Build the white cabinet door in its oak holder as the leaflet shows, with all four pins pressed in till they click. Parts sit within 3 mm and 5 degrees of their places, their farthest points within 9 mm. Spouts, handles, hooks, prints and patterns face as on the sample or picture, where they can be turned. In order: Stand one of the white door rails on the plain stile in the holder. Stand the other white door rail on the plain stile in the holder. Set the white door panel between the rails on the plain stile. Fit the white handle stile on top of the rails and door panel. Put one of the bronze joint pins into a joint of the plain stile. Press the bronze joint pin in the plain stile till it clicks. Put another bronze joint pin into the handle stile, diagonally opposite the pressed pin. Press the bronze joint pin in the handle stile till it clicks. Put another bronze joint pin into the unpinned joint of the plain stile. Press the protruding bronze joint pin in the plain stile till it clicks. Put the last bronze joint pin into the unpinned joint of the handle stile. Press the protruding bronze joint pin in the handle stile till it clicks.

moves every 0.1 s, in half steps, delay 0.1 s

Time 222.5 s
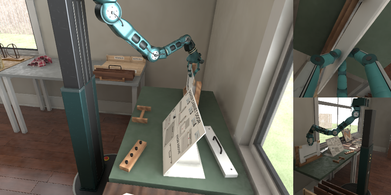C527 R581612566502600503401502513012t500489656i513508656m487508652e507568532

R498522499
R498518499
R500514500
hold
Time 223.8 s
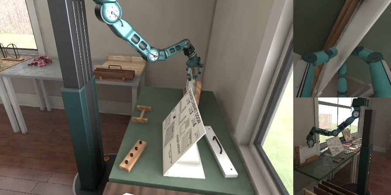C527 R581618566502600503401502514030t500478654i521512654m479512651e506568532

Rt500501499i501500499m500500501
Rt500502499i500500499
hold
hold
R500490500t500493500i503502500m497502501
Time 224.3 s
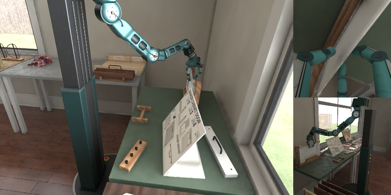C527 R581618566502600503401502514036t500476653i523513653m476514652e506568532

R500478500t500488500i508505500m492504501
R500464500t500484500i512507500m488507500
R500452500t500483500i515509500m485508500
R496446495t500482500i516509500m484509500
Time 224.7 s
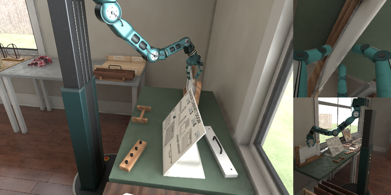C527 R581612566503600503401502514059t500462653i532519653m467519653e507567533

R488444489501500498500t500483500i516509500m484509500
R473450479503502495500
R459458468507502493500
R446456459510502490500
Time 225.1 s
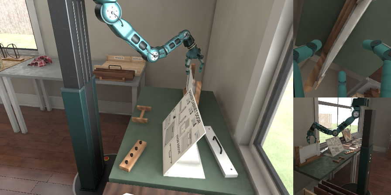C527 R578602564505600505401504514096t500444653i548528653m452528653e505569531

R440452453511502488500
R439452452511502488500
R439458454510502490500
R446464459509502491500
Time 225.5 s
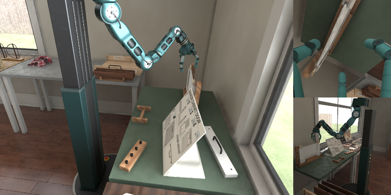C527 R566592555514598513402512516100t500442653i550529653m450529653e496579525

R454470465506502492500
R462476471505502493500
R470480476506502495500
R480484483
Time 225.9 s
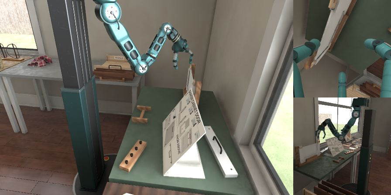C527 R555584547522596518404519519100t500442653i550529653m450529653e489585519

R485490490501500498500
R493496495501500498500
hold
hold
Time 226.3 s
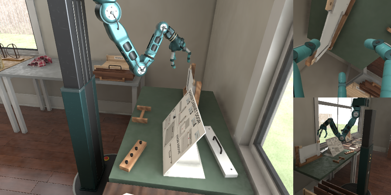C527 R552582545524595520404520519100t500442653i550529653m450529653e488585519

B502500505
B510500518
B519501537
R505502503 B527501552
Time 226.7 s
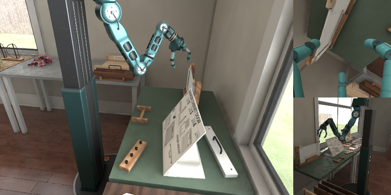C527 R552582547524595521404520517100t500442653i550529653m450529653e489585520

B530501557
B529501554
B524501546
B515500530
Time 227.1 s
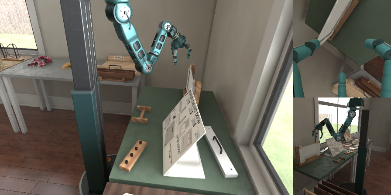C527 R556583566519595524402520502100t500442653i550529653m450529653e498585528

R492496497 B508500509
R493496495 B512500489
B526499471
R510502497 B540498457
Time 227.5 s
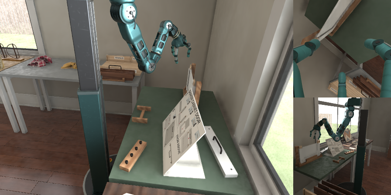C527 R559581570519595525402520499100t500442653i550529653m449529653e507585530

R521508498 B548498451
B547498453
B538499462
B523499477
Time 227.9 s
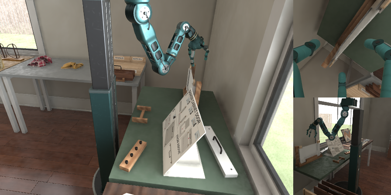C527 R591583555521595522403519512100t500442653i550529653m449529653e529585523

hold
R480492503
hold
hold
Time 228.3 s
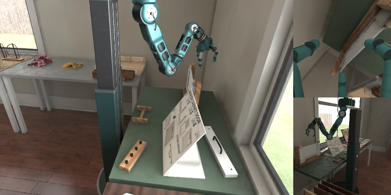C527 R594582551523595521403520515100t500442653i550529653m449529653e532585522

hold
hold
hold
hold
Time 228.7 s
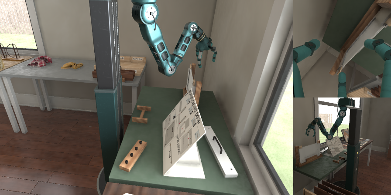C527 R594583552522595521403520515100t500442653i550529653m449529653e531585523

hold
hold
R509506491499504502500
R515512479499510504500
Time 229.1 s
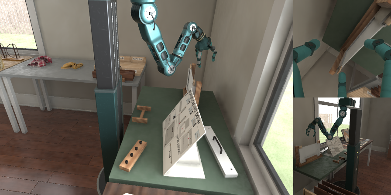C527 R593582552523595521403520515100t500442653i550529653m449529653e531585523

R520518465500518507500
R525524451500524507500
R532532434499532509500
R538540419498538513500
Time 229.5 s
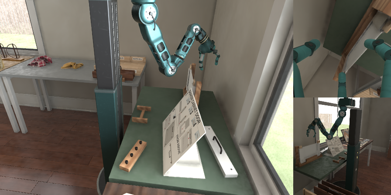C527 R597586545521596518405516526100t500442653i550529653m449529653e532585520

R539546407498544516500
R536550398500548514500
R531552394498550513500
R525552395498550513500
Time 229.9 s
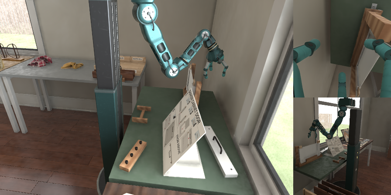C527 R605596525515598512417506555100t500442653i550529653m449529653e535585513

R520552396498550513500
R517554397499550512500
R510556397499550512500
R502560396499552512500
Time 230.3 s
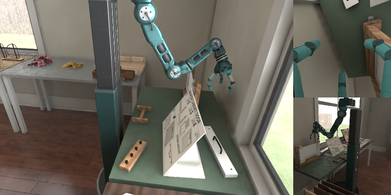C527 R609607502508599508443498582100t500442653i550529653m449529653e538584506

R493564399497552510500
R486564402497552510500
R479564405497552510500
R475564404497552510500
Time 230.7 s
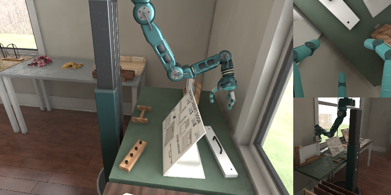C527 R608621480502600506479495598100t500442653i550529653m449529653e540583499

R469562402496552509500
R467554401494552508500
R467548408495548507500
R469544416497542505500
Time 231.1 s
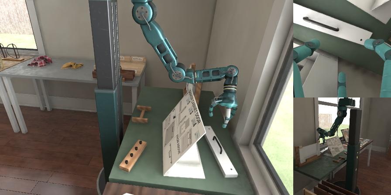C527 R601635459496600504518497598100t500442653i550529653m449529653e543581490

R473544434495532504500
R479546451495524504500
R485548472498514503500
R494544491500506500500
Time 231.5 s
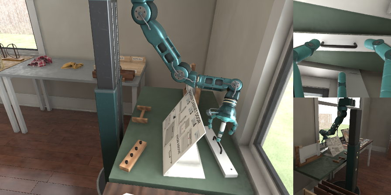C527 R595645444494600503543500590100t500442653i550529653m449529653e546577482

R498534499
R500522500
R499512502
hold
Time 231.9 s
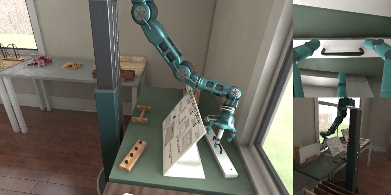C527 R594653442494600503546500589100t500442653i550529653m449529653e548575480

hold
hold
R500510500498500499500
R497520500
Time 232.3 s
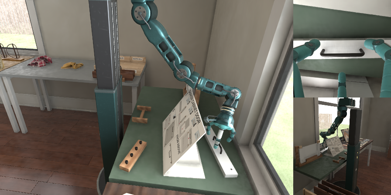C527 R594653442494600503545500589100t500442653i550529653m449529653e548575481

R494532501498500496500
R493540503497500493500
R493542503497500493500
R496538502497500493500
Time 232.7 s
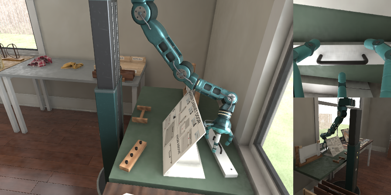C527 R593661443497600501545500589100t500442653i550529653m449529653e547575481

R497530500
R497522500
R500510500
hold
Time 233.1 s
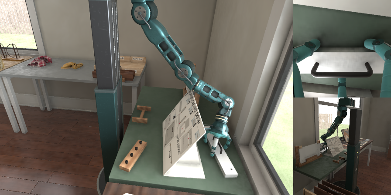C527 R592666443499600500545500589100t500442653i550529653m449529653e549574480

hold
hold
Rt500521500i485491500m515491500
hold
Rt500520499i486492499m514492499
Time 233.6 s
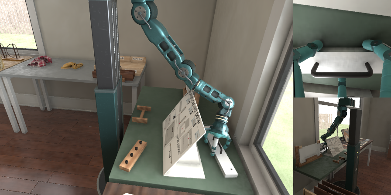C527 R593666443499600500545500589082t500453653i543525653m457525653e549573480

Rt500519497i488493499m511494499
Rt500522496i487493499m515491498
Rt500523494i487493498
Rt500522492i487493497
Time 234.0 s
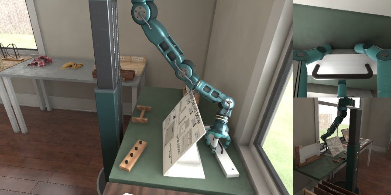C527 R593666443500600500545500589063t500468653i531518653m456525654e549573480

Rt500518492i487492496
Rt500513493
hold
hold
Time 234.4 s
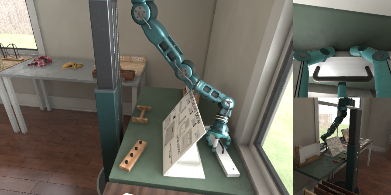C527 R593666443500600500545500589055t500474650i523513651m453527654e549574480

R500490500
R503476500500500503500
R506462499500500503500
R507454497499500504500
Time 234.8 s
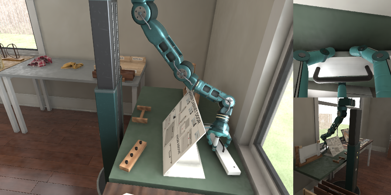C527 R593663443499600501545500589054t500475649i523513651m452527654e548575480

R504442491495502507500
R506430482493502507500
R498416479485504511500
R492400477475506514500
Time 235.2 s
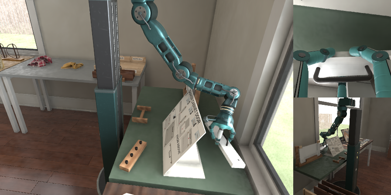C527 R594650440494600497546506588054t500475649i522513651m452528654e547576481

R493386485469506512500
R497380498467504509500
R503378517467500506500
R509378533467496501500
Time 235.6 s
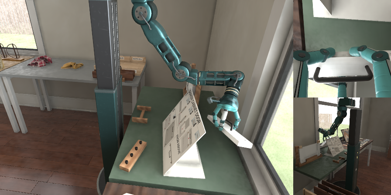C527 R592626437485596474548530582054t500475649i522513651m452528654e546577485

R513386548469490495500
R513392558471482492500
R510396569473474490500
R506400575473470490500
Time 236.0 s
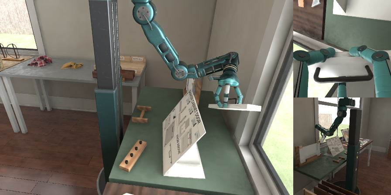C527 R595601448493588453542546579054t500475649i522513651m452528654e545580495

R497406581475468490500
R487408584475464490500
R474412585474462492500
R465416583473462493500
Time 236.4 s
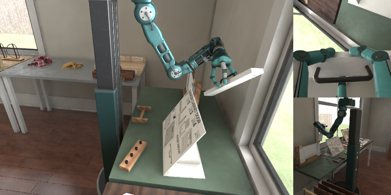C527 R595581465513577437525559577054t500475649i522513651m452528654e539584506

R452420581472460495500
R443424580471458496500
R438436577468456500500
R440448575465456505500
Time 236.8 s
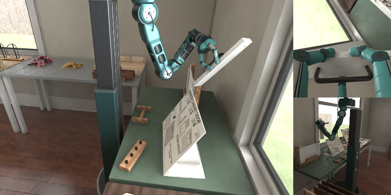C527 R585563483536562430504574567054t500475649i522513651m452528654e526589515

R450468575464456509500
R464488575464456513500
R477508577462458515500
R488522580461460517500
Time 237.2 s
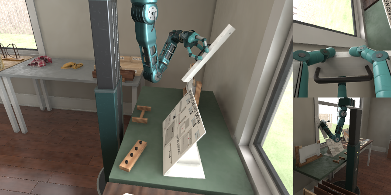C527 R575557499555546431480588543054t500476649i522513651m452528654e510593514

R494536584460460518500
R496544585458460517500
R499552585458462514500
R499556585458462514500
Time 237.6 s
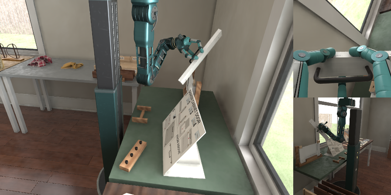C527 R574566519571532437460592501053t500476649i522512651m452528654e498595504

R496556585456462513500
R493554586456462510500
R492552585457462506500
R492548585456462503500
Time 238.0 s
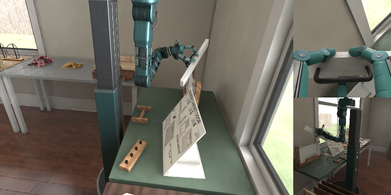C527 R573575536583520449458584465053t500476649i521512651m452528654e496595500

R489546585457464502500
R488546582458464500500
R490542576461466499500
R494538567467470499500
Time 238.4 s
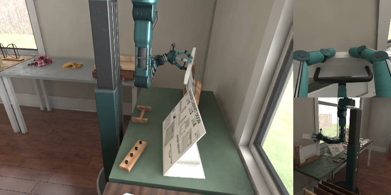C527 R571584554595507468472567431053t500476649i521512650m452528654e495595497

R502532556474474499500
R509526543478478499500
R521518525486486500500
R532510510493492500500
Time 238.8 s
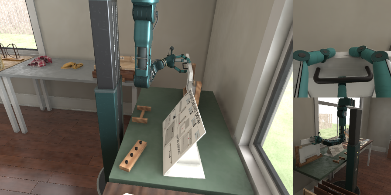C527 R572591566599501485486552416053t500476649i521512650m452528654e495595496

R533504501497496500500
R524500497
R512498496
hold
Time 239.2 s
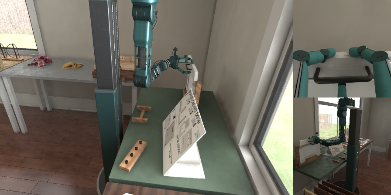C527 R578592566599501487488550414053t500476649i521512650m452528654e495595497

hold
hold
R502500501499502502500
R503500502498504503500
R506498502499506504500
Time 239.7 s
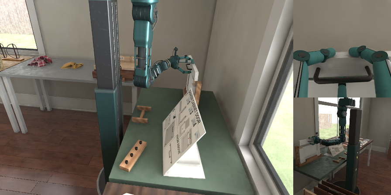C527 R579592566599501486488550414053t500476649i521512650m452528654e495595498

R506498502499506504500
R504502501499504504500
R504504501499504504500
R503502500
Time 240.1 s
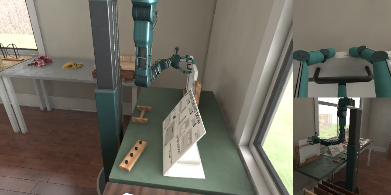C527 R580592567598504482483549414053t500476649i521512650m452528654e496595500

hold
hold
hold
R498500499
R497502498
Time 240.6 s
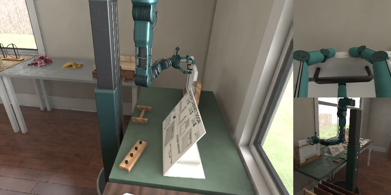C527 R580593567598505481481548415053t500476649i521512650m452528654e496595501

R498506499
R498508499
R500508500
R500510500
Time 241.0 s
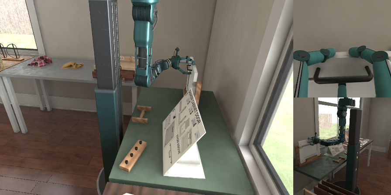C527 R580594566598505481481548415053t500476649i521512650m452528654e496595501

R500510500
R500512500
hold
hold
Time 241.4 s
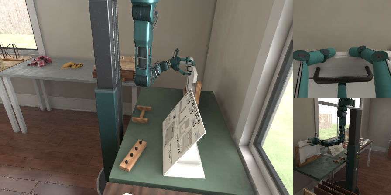C527 R580596567598505481481549415053t500476649i521512650m452528654e496595501

hold
R500502500t500495502i504502501m511494499
R500500500t500501500i499500500m500500501
R499500502t500500499i501500500m499501500
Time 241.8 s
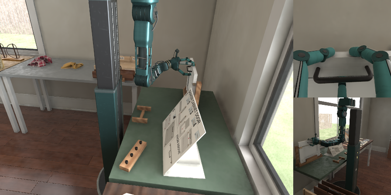C527 R580596567598505481481549415056t500473650i523513651m451528654e496595501

R496500502t500500499m499501500
R492500501t500498500i502501500m499501500
R489500502t500498500i503501500m498501500
R490500500500500510500t500483502i513507501m491505499
